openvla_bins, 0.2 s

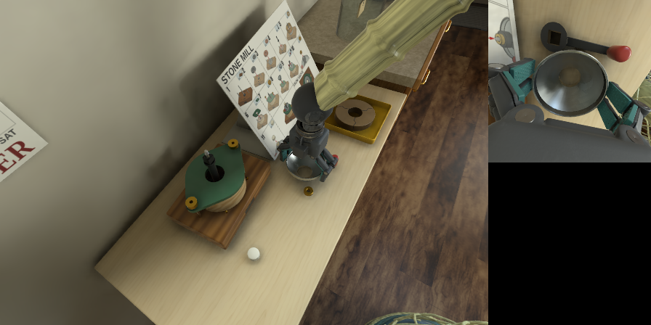R 172 6 744, 12 56 82, 79 44 -42, 112. Camera 675, -12 -57 -82

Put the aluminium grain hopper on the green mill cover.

129 128 128 128 128 128 231
